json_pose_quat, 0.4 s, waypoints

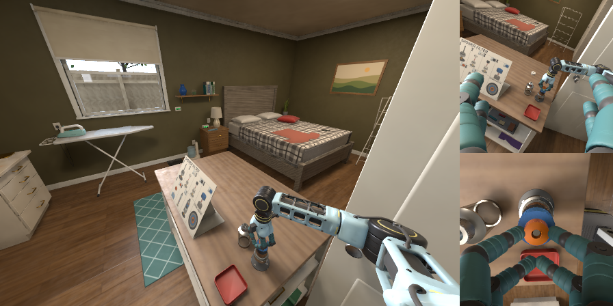R 453 -320 940, 0 0 -100, -100 -9 0, 23, tips 19 -19 131, 19 20 131, -19 6 127, -19 -7 127. L 379 183 1381, 41 -87 -27, -83 -48 28, 112, tips 19 66 131, 19 -66 131, -19 -66 131, -19 66 131. Base. Camera 137 -39 1517, 82 -39 -42, -43 -90 0
{"right": {"position": [0.453, -0.320, 0.940], "rotation": [0.001, -0.738, 0.674, 0.000], "gripper": 0.023, "thumb": [0.019, -0.019, 0.131], "index": [0.019, 0.020, 0.131], "middle": [-0.019, 0.006, 0.127], "ring": [-0.019, -0.007, 0.127]}, "left": {"position": [0.379, 0.183, 1.381], "rotation": [0.394, 0.727, -0.324, 0.460], "gripper": 0.112, "thumb": [0.019, 0.066, 0.131], "index": [0.019, -0.066, 0.131], "middle": [-0.019, -0.066, 0.131], "ring": [-0.019, 0.066, 0.131]}, "base": [0.000, 0.000, 0.000]}

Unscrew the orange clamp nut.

{"right": {"position": [0.465, -0.325, 0.941], "rotation": [0.000, -0.438, 0.899, 0.001], "gripper": 0.042, "thumb": [0.019, -0.029, 0.130], "index": [0.019, 0.030, 0.131], "middle": [-0.019, 0.024, 0.130], "ring": [-0.019, -0.024, 0.130]}, "left": {"position": [0.380, 0.182, 1.380]}}
